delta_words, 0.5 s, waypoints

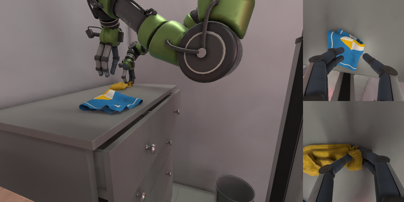R -151 129 985, -6 99 -9, 50 11 86, 11, tips 0 -12 146, 12 15 147, -12 15 147. L -152 27 558, -16 98 6, 22 -2 98, 45, tips 0 31 146, 12 -30 147, -12 -31 147. Base. Camera 328, 0 24 97, 100 2 0

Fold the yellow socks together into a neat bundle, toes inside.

R left 2 down 4 near 5 tipaway 0 close 11t500503500i500491500m500491500 L right 0 open 1t500500500i500500500m500500500 B500500500
